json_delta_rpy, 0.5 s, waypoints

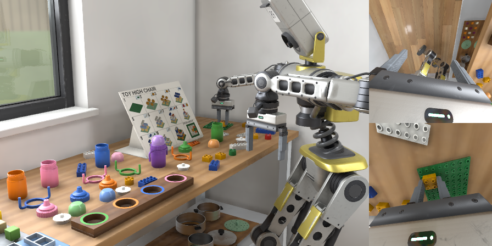R 188 -666 34, 0 0 -100, 82 -57 0, 31. L 310 290 172, 0 0 -100, 50 -87 0, 110. Base. Camera 744 1436 545, -16 -96 -23, -99 17 0

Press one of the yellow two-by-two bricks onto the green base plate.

{"right": {"position": {"x": 4.0, "y": 0.1, "z": -0.1}, "grip": 0.00}, "left": {"position": {"x": 0.1, "y": -0.2, "z": 0.0}}}
